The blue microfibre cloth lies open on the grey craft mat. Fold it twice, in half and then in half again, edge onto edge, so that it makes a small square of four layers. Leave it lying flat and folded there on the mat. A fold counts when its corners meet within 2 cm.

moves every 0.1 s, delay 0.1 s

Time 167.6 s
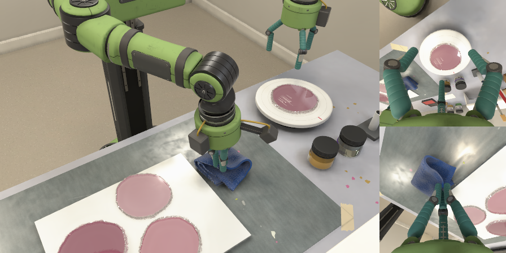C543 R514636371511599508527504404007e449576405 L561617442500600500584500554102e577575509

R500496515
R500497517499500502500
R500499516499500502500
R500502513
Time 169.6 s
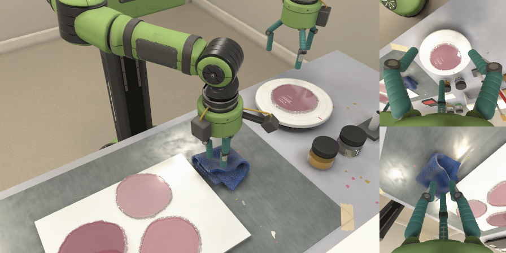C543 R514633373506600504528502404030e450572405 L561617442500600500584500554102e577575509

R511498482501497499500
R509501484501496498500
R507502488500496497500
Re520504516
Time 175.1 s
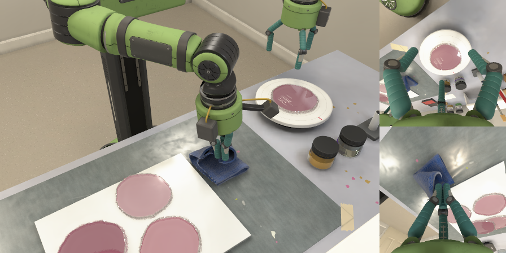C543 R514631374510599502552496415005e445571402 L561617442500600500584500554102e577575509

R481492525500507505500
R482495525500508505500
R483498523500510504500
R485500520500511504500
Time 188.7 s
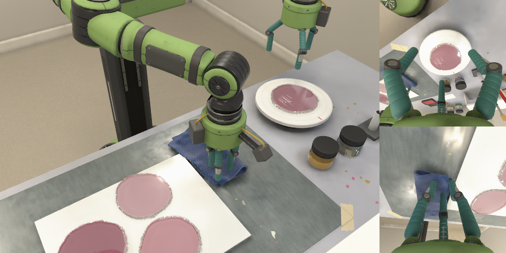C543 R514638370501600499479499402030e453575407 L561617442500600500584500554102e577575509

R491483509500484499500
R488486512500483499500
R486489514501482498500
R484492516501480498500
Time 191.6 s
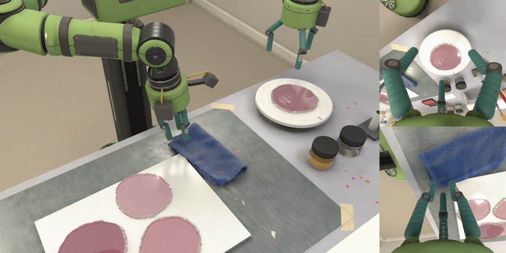C543 R491635393514599506579492439030e414571396 L561617442500600500584500554102e577575509

R499515500
R499518500
R499519500
R499516500
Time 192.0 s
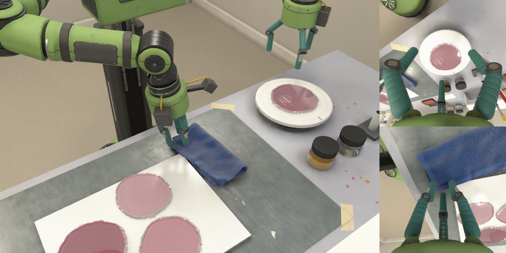C543 R491641393515599506579492439030e414574396 L561617442500600500584500554102e577575509

R500512500
R500507500
hold
hold
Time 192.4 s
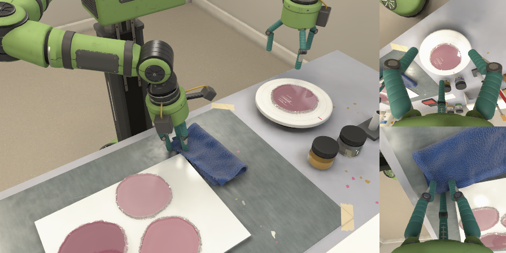C543 R491644393515599506579492439030e414576396 L561617442500600500584500554102e577575509

hold
R501501500500500500490
R502501499500500500490
R503501498500500500490
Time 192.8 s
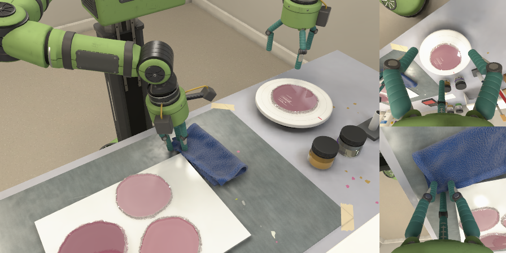C543 R491644393515599506579492439021e414576396 L561617442500600500584500554102e577575509

R504501498500500500490
R504501498500500500491
R504502498500500500495
R503501498500500500495
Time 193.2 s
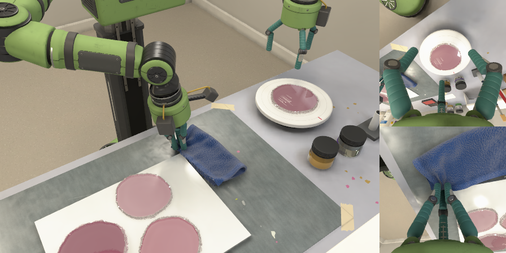C543 R492644393515599506579492439008e415576396 L561617442500600500584500554102e577575509

R502500499
R502498500500501501500
R502496502500502501500
R503494503499503502500
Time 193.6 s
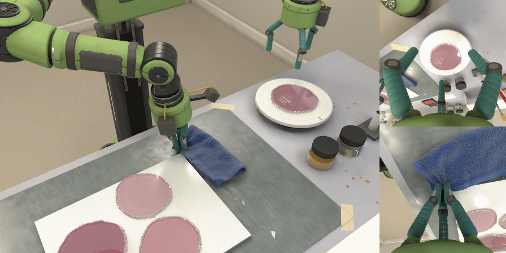C543 R493644393515599506579492439007e416576396 L561617442500600500584500554102e577575509

R503492504499504503500
R503493504498506505500
R502494503499507505500
R501497502499505504500
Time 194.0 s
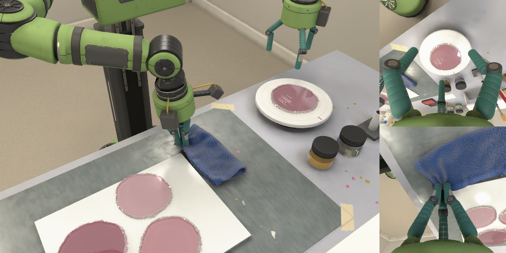C543 R493642394511599505576495435007e418574396 L561617442500600500584500554102e577575509

hold
hold
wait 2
R501501500
R501502500
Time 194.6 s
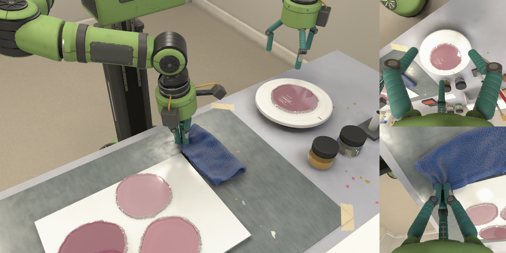C543 R494641394509600504574496433007e420573396 L561617442500600500584500554102e577575509

R501503501
R500504502500500500509
R498504503
R496504504500500500518
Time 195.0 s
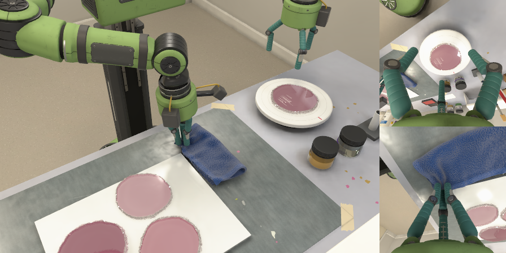C543 R494642394509600504574496433015e420574396 L561617442500600500584500554102e577575509

R494501505
R494498505
R495492504500502501500
R498487503499503501500
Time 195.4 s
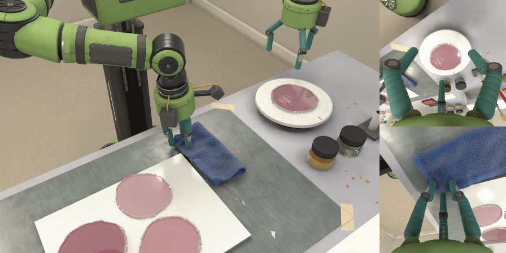C543 R492643396509600504574496433033e418574396 L561617442500600500584500554102e577575509

R501484503498505501500
R504483505498506501500
R506485508497508501500e508487501
R508487511497509502500
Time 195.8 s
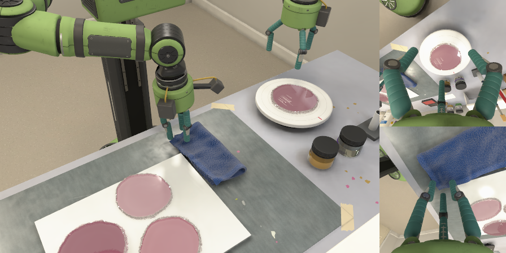C543 R492638397508600502571496429033e418572396 L561617442500600500584500554102e577575509

R509491514497510502500
R509494515497511502500
R508497513497512501500
R506499510497512501500
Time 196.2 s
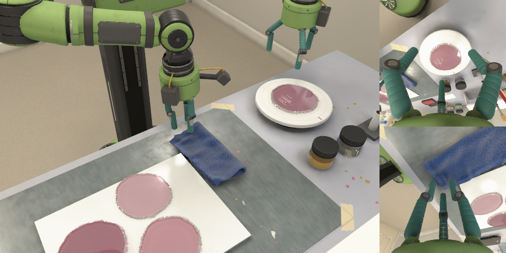C543 R495635401506600497563494422033e422568397 L561617442500600500584500554102e577575509

R503500506
R502500503499505501500
hold
hold
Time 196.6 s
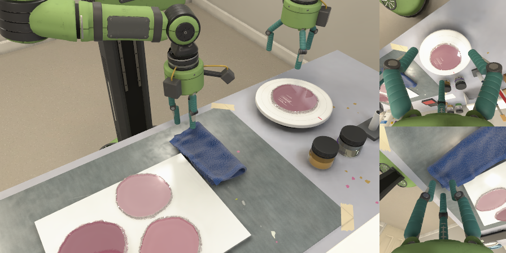C543 R496634404504600494554493416033e425567397 L561617442500600500584500554102e577575509

R500500500
hold
R499503500500499500500
R499508500499498500500
R498516501499497500500
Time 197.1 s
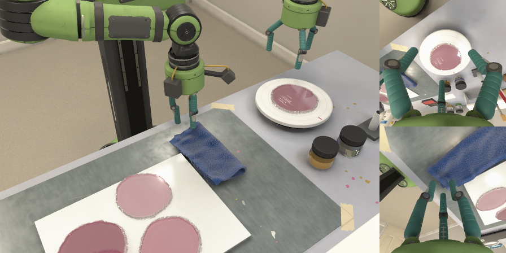C543 R496635404504600494554493416033e426567397 L561617442500600500584500554102e577575509

R498523501499497499500
R498526501499497499500
R498524501499497499500
R498518501
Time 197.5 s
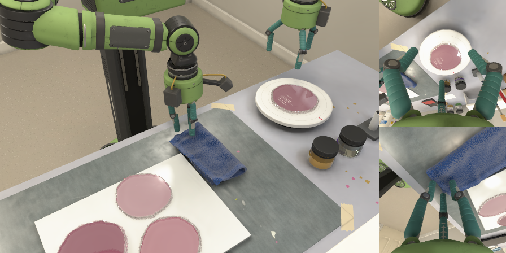C543 R496642404505600493557492418033e425570397 L561617442500600500584500554102e577575509

hold
hold
hold
hold
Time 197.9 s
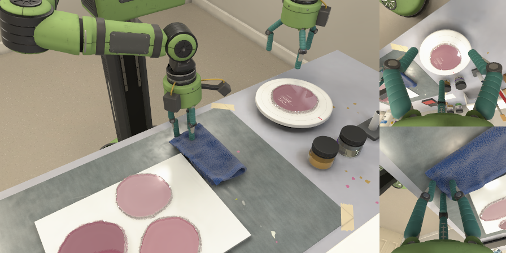C543 R496645404506600492558490419032e425572397 L561617442500600500584500554102e577575509

R500503499501500501490
R501504498500500501490
R502504496500500501490
R502504496500500501490
R503505495500500500490
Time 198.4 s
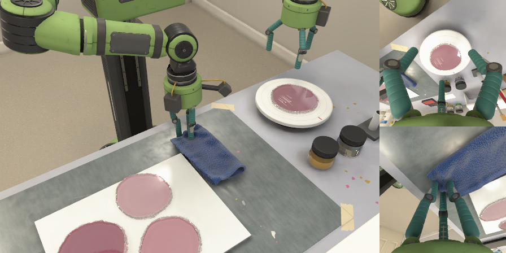C543 R496645404506600493558491419022e426572397 L561617443500600500584500554102e577575509

R502505495500500500493
R502503496500500500494
R501501497500500501495
R502495496501500501495
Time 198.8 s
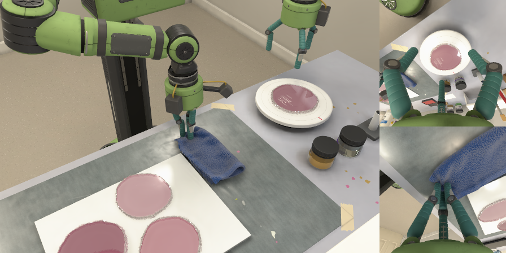C543 R497645403506600493558491419009e426573397 L561617443500600500584500554102e577575509

R503489495
R504482494
R505478494501500501500
R504479495502500501500
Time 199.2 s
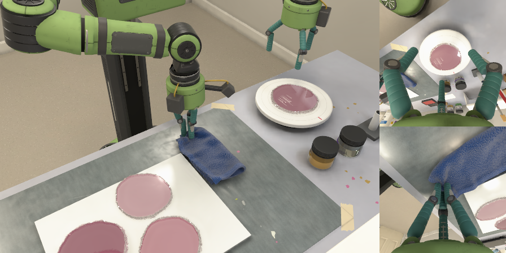C543 R497642401505600493558492419008e426572397 L561617442500600500584500554102e577575509

R503484496502500502500
R503490497502500501500
hold
hold
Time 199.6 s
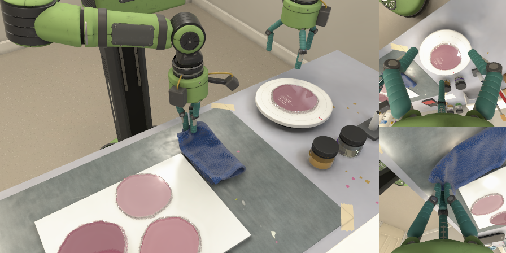C543 R499637400503600495558494419008e428569397 L561617442500600500584500554102e577575509

hold
hold
R502496496502500501500
R505492492503500502500
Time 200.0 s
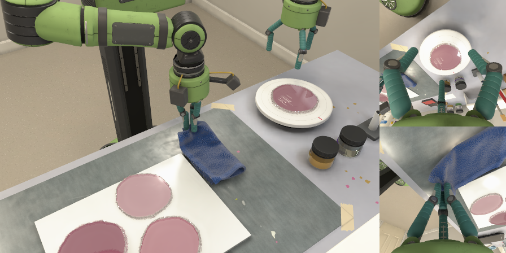C543 R499636400503600496558495419008e428569397 L561617442500600500584500554102e577575509

R509486486504500503500
R513483480
R517484476
R518489473
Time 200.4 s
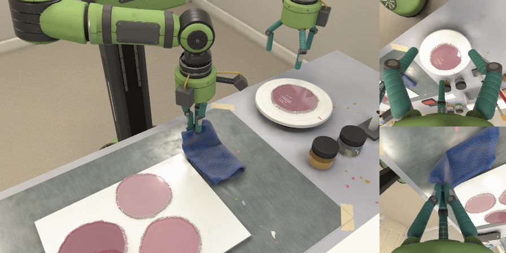C543 R502632395501600500558499419008e431568398 L561617442500600500584500554102e577575509

R519497472
R519505472
R517512475500500500500
R515516478
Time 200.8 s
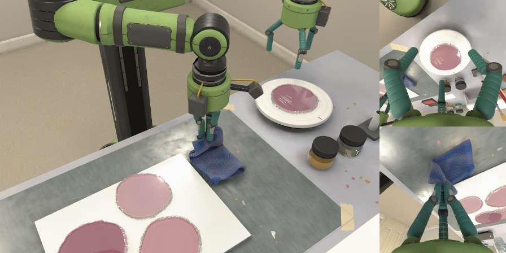C543 R508631386500600500558500419008e438568400 L561617442500600500584500554102e577575509

R511516483
R507514488
R504509493
hold
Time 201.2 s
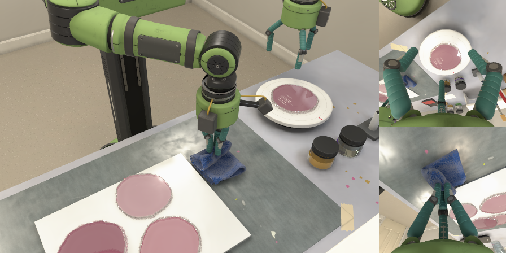C543 R511636380500600500558500419008e445572402 L561617442500600500584500554102e577575509

hold
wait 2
R501501499
R502501498500500500519
R503501497
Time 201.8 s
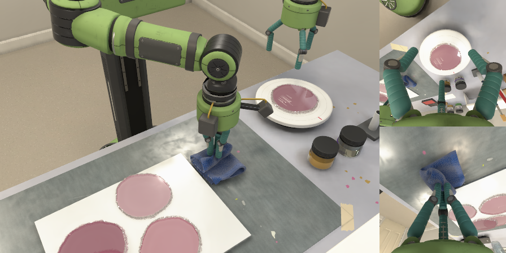C543 R512636380500600500558500419008e446573403 L561617442500600500584500554102e577575509

R503501497500500500540
R501500498500500500528
hold
hold
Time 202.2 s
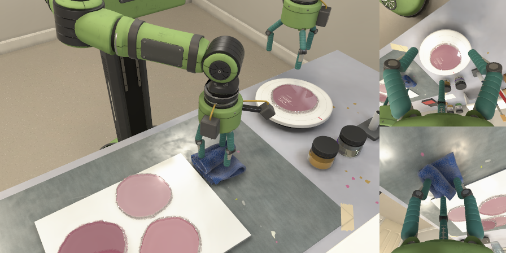C543 R513637379500600500558500419054e447573403 L561617442500600500584500554102e577575509

hold
R501501500
R501502499
R503503497
R504504494
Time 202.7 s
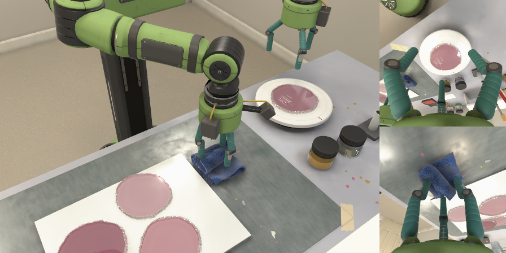C543 R513637379500600500558500419054e447573403 L561617442500600500584500554102e577575509

R507504490499500499500
R509503487498500498500
R511502484496500497500
R513501483495500496500
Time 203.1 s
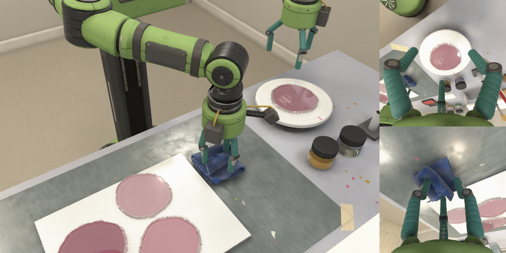C543 R515638376501600499558498419054e450574405 L561617442500600500584500554102e577575509

R513501482494500495500
R512500483493500494500
R510499485494500494500
R508498488495500495500
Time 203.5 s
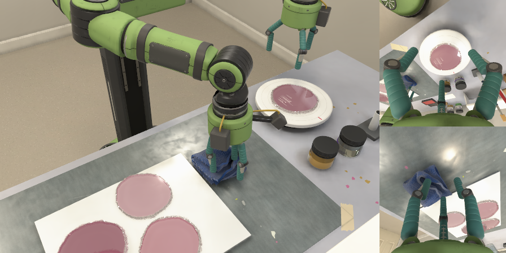C543 R519638370507599492558490419054e453575407 L561617442500600500584500554102e577575509

R506494492
R503491496499500499500
R500488501500500501500
R497488505502500502500
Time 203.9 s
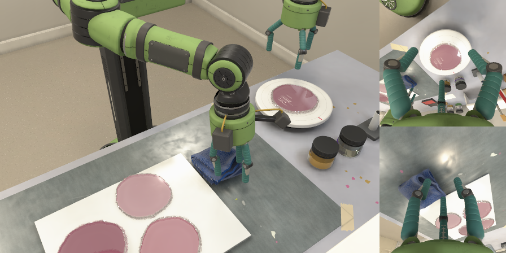C543 R521636367510599489558486420054e454574407 L561617442500600500584500554102e577575509

R495490508503500503500
R494494508504500504500
R494501509504500505500
R495506508504500504500
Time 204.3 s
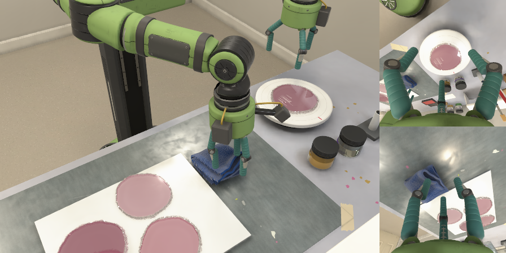C543 R519633370507599492558490419054e454573407 L561617442500600500584500554102e577575509

R496512506503500503500
R498515503
R499516500
R501516497499500499500
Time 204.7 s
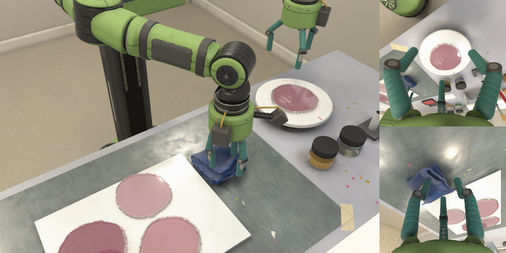C543 R518637372503600496558494419054e455574408 L561617442500600500584500554102e577575509

R502514496498500498500
R503511497
R501506498498500498500
R501503499499500499500
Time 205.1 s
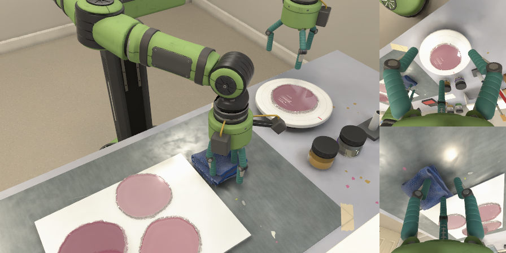C543 R519641371505600494558492419054e455577408 L561617442500600500584500554102e577575509

R500499499
R501495500501500501500
R500489501
R498484502501500502500
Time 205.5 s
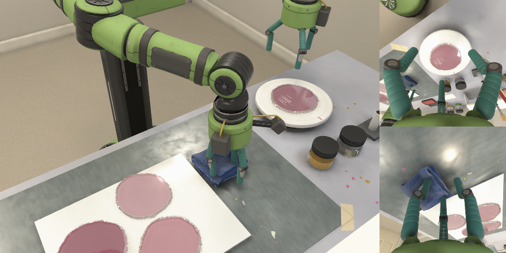C543 R519641370505600494558492419054e455577408 L561617442500600500584500554102e577575509

R494478506501500501500
R488474511502500501500
R481470519502500501500
R474468526502500502500e460474483
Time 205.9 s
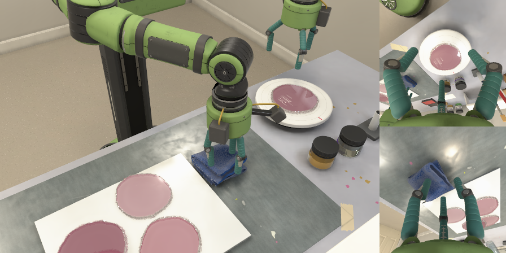C543 R517634373504600495558494419054e452573406 L562617442500600500584500554102e577575509

R467466534
R462466539502500502500
R459467542
R458469543502500501500
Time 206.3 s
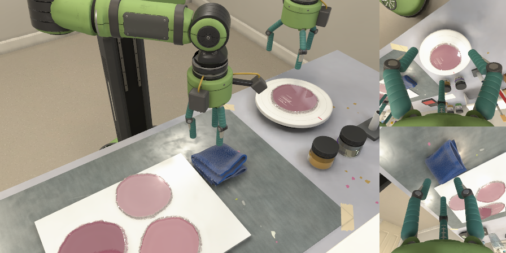C543 R506623383502600496559496419054e438565400 L561617442500600500584500554102e577575509

R460472540502500502500
R464476536502500502500
R472482529503500502500
R481487521
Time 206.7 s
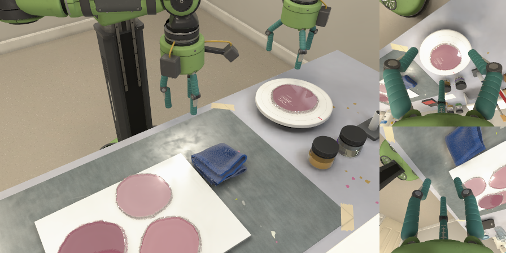C543 R494614396501600498559497419054e424559398 L561617442500600500584500554102e577575509

R489493512
hold
R498499502
hold
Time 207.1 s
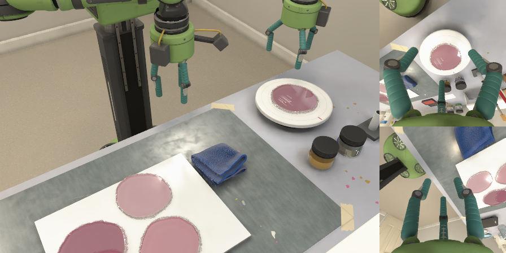C543 R490611400501600499559499419054e420557398 L561617442500600500584500554102e577575509

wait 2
R506503495501501497495
R513506489501501493489
R524512479502501489500
R534517470501501488493
